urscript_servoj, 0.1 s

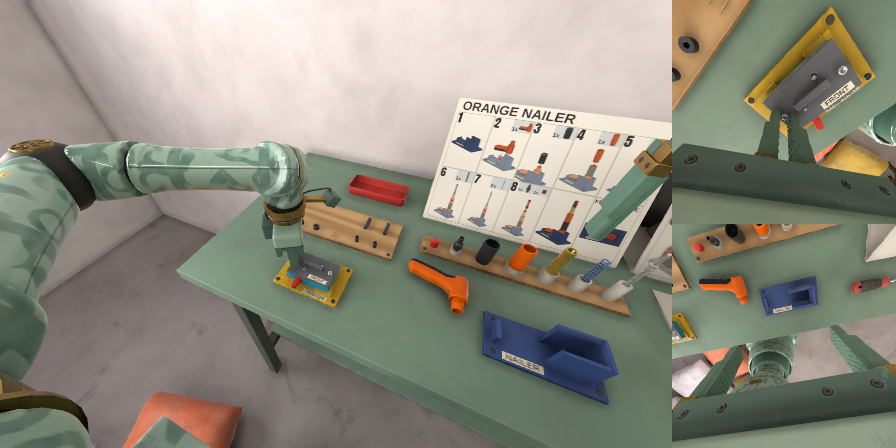R joints 131 43 -87 104 -115 134 -165, 469 -200 279, -1 -1 -100, 0 -100 1, 110. L joints 99 56 -91 119 119 -106 39, 462 242 46, 0 1 -100, -85 -53 0, 12. Torso joints 211. Base. Head 24 43. Camera 200 33 449, 67 29 -69, 40 -92 0
servoj([2.2802, 0.7565, -1.5178, 1.8141, -2.0084, 2.3412, -2.8842]) # right
rq_move(0) # right
servoj([1.7309, 0.9763, -1.5802, 2.0735, 2.0767, -1.8552, 0.6769]) # left
rq_move(228) # left
set_torso([0.211])
set_base([0.000, 0.000, 0.0000])
set_head([0.4117, 0.7557])

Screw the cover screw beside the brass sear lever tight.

servoj([1.7820, 0.9720, -1.6411, 2.0799, 2.0730, -1.8156, 1.1243]) # left
set_base([0.000, 0.000, -0.0001])
